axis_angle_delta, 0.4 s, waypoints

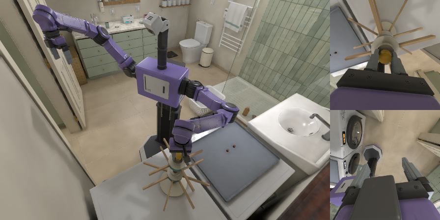R 432 -413 580, 0 0 -100, 0 -100 0, 94. L 518 347 319, 0 0 -100, 46 -89 0, 35. Base. Camera 910 449 1022, -64 -31 -70, -46 89 4

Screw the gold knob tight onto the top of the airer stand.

right position: -0.1 0.0 0.0; rotation: 0.21 -0.71 0.67 0.1
left position: -0.1 0.1 0.1; rotation: 0.01 0.01 -1.00 61.3; gripper: 2.5
base: 0.0 0.0 0.0
